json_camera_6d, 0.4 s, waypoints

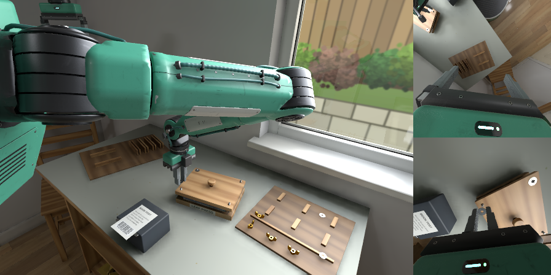R -95 152 838, -2 90 44, 66 -32 68, 19. L -471 -321 794, -2 90 44, -100 -1 -2, 110. Base. Camera 614, 1 -90 -45
{"right": {"position": [-0.095, 0.152, 0.838], "rotation": [-0.752, -0.303, 0.586, 0.659, -0.322, 0.679], "gripper": 0.019}, "left": {"position": [-0.471, -0.321, 0.794], "rotation": [0.009, 0.444, -0.896, -1.000, -0.011, -0.016], "gripper": 0.110}, "base": [0.000, 0.000, 0.000]}

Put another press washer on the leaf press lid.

{"right": {"position": [-0.093, 0.175, 0.849], "rotation": [-0.752, -0.303, 0.585, 0.659, -0.324, 0.679], "gripper": 0.017}, "left": {"position": [-0.471, -0.321, 0.794], "rotation": [0.009, 0.444, -0.896, -1.000, -0.010, -0.015], "gripper": 0.110}, "base": [0.000, 0.000, 0.000]}
